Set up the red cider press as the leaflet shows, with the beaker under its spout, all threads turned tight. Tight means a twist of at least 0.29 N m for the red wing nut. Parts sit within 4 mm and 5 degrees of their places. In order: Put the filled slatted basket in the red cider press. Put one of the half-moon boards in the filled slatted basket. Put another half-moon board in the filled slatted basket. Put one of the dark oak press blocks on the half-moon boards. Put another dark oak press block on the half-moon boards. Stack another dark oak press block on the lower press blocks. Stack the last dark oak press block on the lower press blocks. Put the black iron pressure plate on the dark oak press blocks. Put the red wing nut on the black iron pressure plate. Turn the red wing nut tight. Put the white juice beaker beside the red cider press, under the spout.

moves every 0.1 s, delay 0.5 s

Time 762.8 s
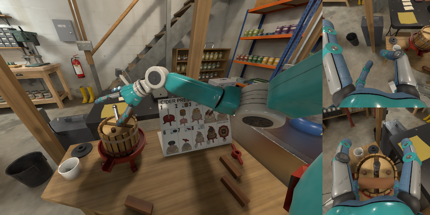C530 R452556345419557514552558563126t500428623i573500623m500579620r422500620e562534310 L363526255478557579557442558027t500520623i596500609m500479623r404500609e416546183 E464530

R501508499
R500506499
hold
hold
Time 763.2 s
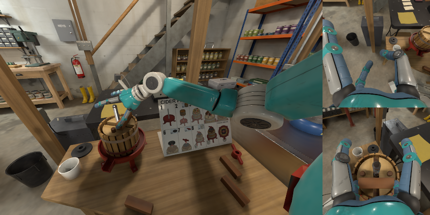C530 R451560345419557514552558563126t500428623i573500623m500579620r422500620e560535309 L363526255478558579557442558027t500520623i596500609m500479623r404500609e416546183 E464530

hold
Rm500511493r489500493
Rm500513492r487500492
Rm500513491r487500491
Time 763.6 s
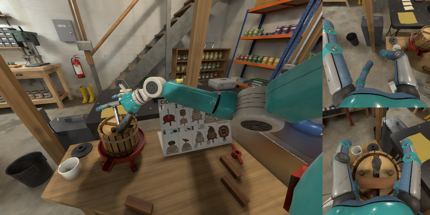C530 R451563345419557514552558563126t500428623i573500623m500579620r422500620e560536308 L363526255478557579557442558027t500520623i596500609m500479623r404500609e416546183 E464530

R501500500m500511492r490500493
Rm500502499r498500499
Rm500498502r502500502
Rm500495504r504500503
Rm500497502r503500502
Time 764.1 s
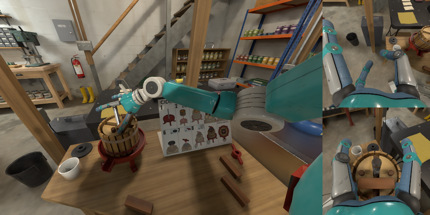C530 R451563345419557514552558563126t500428623i573500623m500591613r410500613e560536308 L363526255478557579557442558027t500520623i596500609m500479623r404500609e416546183 E464530

Rm500498501r502500501
hold
hold
Lt500503501i499500501m500498501r501500501
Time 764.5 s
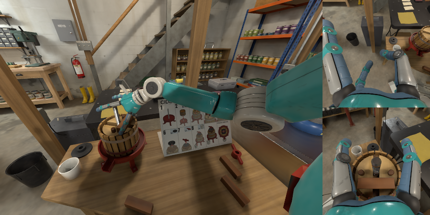C530 R451563345419557514552558563126t500428623i573500623m500591613r409500613e560536308 L363526255478557579557442558027t500520623i596500609m500479623r404500609e416546183 E464530

Lt500515505i494500505m500485504r506500505
Lt500533505i486500510m500466504r514500510
Lt500543501i480500513m500456500r520500513
Lt500538495i482500510m500461495r518500510
Lm500476495
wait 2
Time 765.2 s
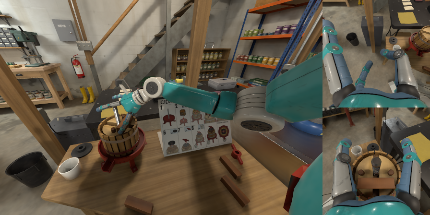C530 R451563345419557514552558563126t500428623i573500623m500589614r411500614e560536308 L363526255478557579557442558055t500535628i591500613m500466627r409500613e416546183 E464530

hold
hold
R500488499 L508502504500501500500
R501477499 L516505509500502500500
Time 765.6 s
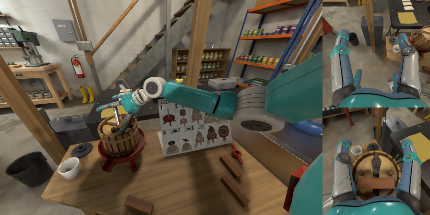C530 R451563345419557514552558563126t500428623i573500623m500589614r411500614e560536308 L363526255478557579557442558126t500571624i574500623m500430624r426500623e416546183 E464530

R504466500e504492510 L524508513500503500500
R508459502500501500500e507490512 L531511517500504500500
R520459505500504500500e515492509 L536514521500505500500
R532462508500507500500e524493506 L539515523500505500500
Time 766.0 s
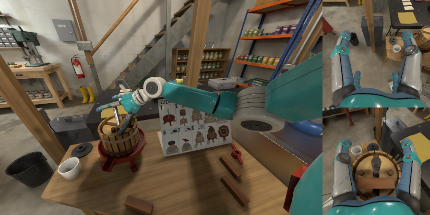C530 R451562345419557513552558563126t500428623i573500623m500589614r411500614e560536308 L364526255478558579557442558126t500573623i573500623m500428623r427500623e417547183 E464530

R539465510500508500500 L540515523500505500500
R541466510500508501500 L540514522501506500500
R541467510500508501500 L536513521501506500500
R541466511500508500500 L532512519500505500500
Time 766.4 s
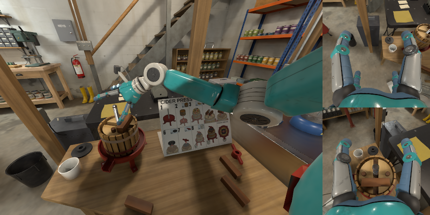C530 R454547346419557515553558562126t500428623i573500623m500589614r411500614e564532312 L375531262482558580560442555126t500573623i573500623m500428623r427500623e426550185 E464530

R541466511500508500500 L527510516500503500500
R541467511500508500500 L522508512500503500500
R540467510500508500500e528483504 L516505508
R540467510500508500500 L510503505
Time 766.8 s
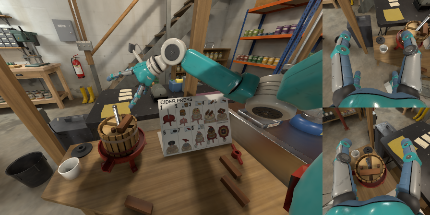C530 R471532351422557525560558555126t500428623i573500623m500589614r411500614e576529314 L393538272488557581564442550126t500573623i573500623m500428623r427500623e437552187 E464530

R539468510500508500500 L505501502500501500500
R536471509500507500500
R530475508500506500500
R524480506500505500500
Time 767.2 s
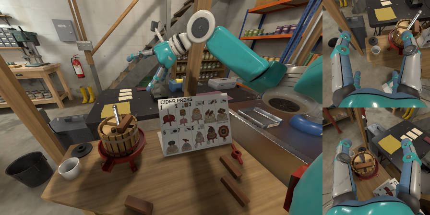C530 R489518356425557534566558548126t500428623i573500623m500589614r411500614e589523315 L404542279493557582567442547126t500573623i573500623m500428623r427500623e444553188 E464530

R517485505500503500500
R511490503500502500500
R505495501
hold
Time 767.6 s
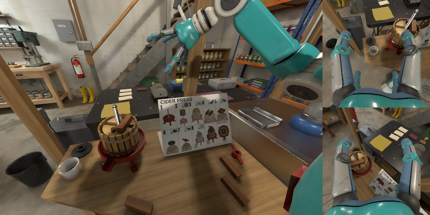C530 R506505360430557543571558540126t500428623i573500623m500589614r411500614e598516315 L406543280493557582568442546126t500573623i573500623m500428623r427500623e444553188 E464530

hold
B497500497
B490500487
R502497498 B479501472
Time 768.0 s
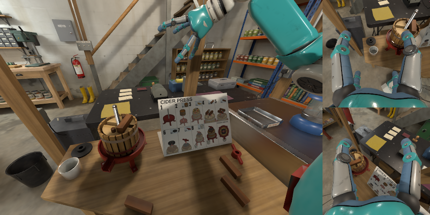C530 R513500362432557546573558536126t500428623i573500623m500589614r411500614e601513315 L406543280493557582568442546126t500573623i573500623m500428623r427500623e444553188 E464530

R505496496 L503497497 B469500458
L504497497 B460500448
R502498498500501500500 B453500434
L501499501 B448499424
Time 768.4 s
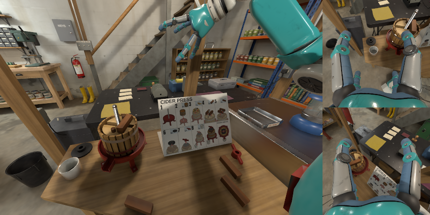C530 R513500362432557546573558536126t500428623i573500623m500589614r411500614e603513313 L406543280493558581567442546126t500573623i573500623m500428623r427500623e445553187 E464530

B445499416
R501499499 B444499408
B446499405
B450498408
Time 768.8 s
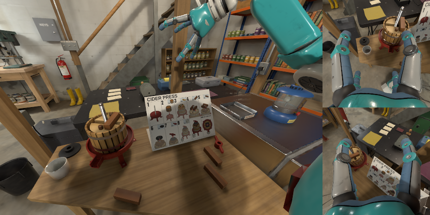C530 R513499363432557546573558536126t500428623i573500623m500589614r411500614e601513315 L406543280493557582568442546126t500573623i573500623m500428623r427500623e444553188 E464530

B456498416
B464497427
B474497440
R497500502 B485497455
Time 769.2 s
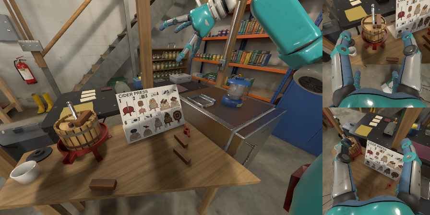C530 R513499363432557546573558536126t500428623i573500623m500589614r411500614e601513315 L406543280493557582568442546126t500573623i573500623m500428623r427500623e444553189 E464530

L499499501 B496497471
R497500501 B507497477
B516497473
L499500501 B525497467
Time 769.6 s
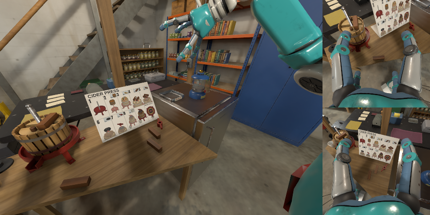C530 R513499363432557546573558536126t500428623i573500623m500589614r411500614e603513313 L406543280493557582568442546126t500573623i573500623m500428623r427500623e444553189 E464530

B534496460
B540496452
R499500502 L499500502 B545496445
L500499501 B548495439
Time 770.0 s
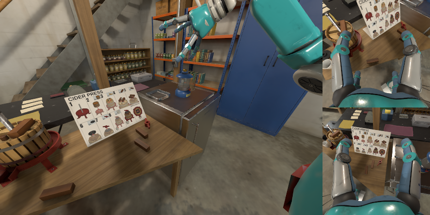C530 R513499362432557546573558536126t500428623i573500623m500589614r411500614e602513315 L406543280493557582568442546126t500573623i573500623m500428623r427500623e443553191 E464530

R501499501 B548494439
B546493443
B543491454
B538490466
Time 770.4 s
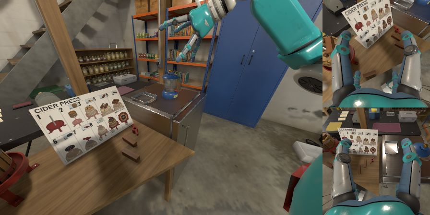C530 R513500362432557546573558536126t500428623i573500623m500589614r411500614e602513315 L406543280493557582568442546126t500573623i573500623m500428623r427500623e442553192 E464530

R500499500 B531489476
B524488488
R500498498 L501498497 B516487503
hold
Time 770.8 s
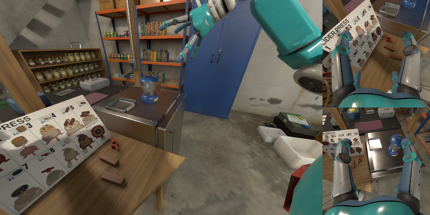C530 R513500363432557546573558536126t500428623i573500623m500589614r411500614e602513315 L406543280493557582568442546126t500573623i573500623m500428623r427500623e442553191 E464530

hold
hold
R501499499500499500500
R500499500
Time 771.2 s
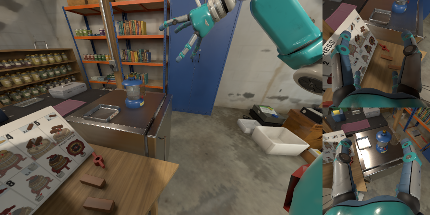C530 R513500363432557546573558536126t500428623i573500623m500589614r411500614e601513315 L406543280493558582568442546126t500573623i573500623m500428623r427500623e444553188 E464530

R500499500500500500500
hold
hold
R501500499 L501500499 B500500500
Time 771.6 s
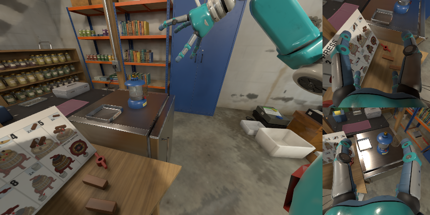C530 R513499363432557546573558536126t500428623i573500623m500589614r411500614e601513315 L406543280493557582568442546126t500573623i573500623m500428623r427500623e444553188 E464530

R500504500e497509500 L500504500e500505500
R500510499e495518500 L501510499e500513500
R500517499e495524500 L500517499e500519500
R500522500e496528498 L500523500e501521499
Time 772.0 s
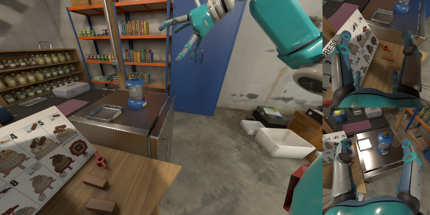C530 R513500363432557546573558536126t500428623i573500623m500589614r411500614e601513315 L406543280493557582568442546126t500573623i573500623m500428623r427500623e444553188 E464530

R500525500e496529497 L500526500e502521497
R501522499e497526498 L500522499e501520498
R501519499e497523499 L500519499e500520500
R500519500e497523500 L500518500e500520501
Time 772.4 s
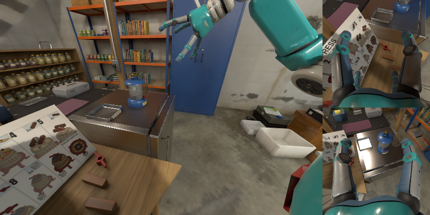C530 R513500362432557546573558536126t500428623i573500623m500589614r411500614e599516315 L406543280493557582568442546126t500573623i573500623m500428623r427500623e444554188 E464530

R500518500e497523500 L501518500e500520501
R500519499e497523500 L501519499e500520500
R500519499e497523500 L500519499e500521500
R501519500e497524500 L500519499e500521500
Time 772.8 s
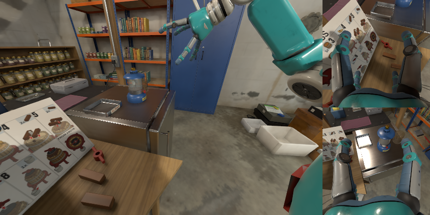C530 R513501362432557546573558536126t500428623i573500623m500589614r411500614e598519314 L406545280493557582568442546126t500573623i573500623m500428623r427500623e445554187 E464530

R501518500e496524500 L500519500e499521500
R500516499e495523501 L501517500e499520501
R500511499e494519504 L500511500e497519503
R500505499e495511503 L500504500e498511503
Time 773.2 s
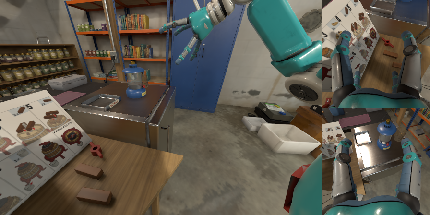C530 R513501362432557546573558536126t500428623i573500623m500589614r411500614e597520314 L406545280493557582568442546126t500573623i573500623m500428623r427500623e445554187 E464530

Re497504500
hold
R501499499
hold
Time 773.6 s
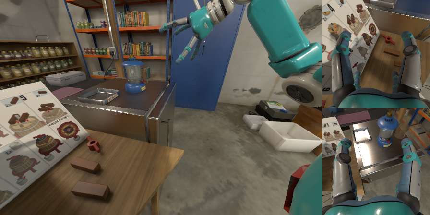C530 R513500362432557546573558536126t500428623i573500623m500589614r411500614e594521315 L406544280493557582568442546126t500573623i573500623m500428623r427500623e444554188 E464530

hold
Le487501491
L500499499e470500481
Le462497476
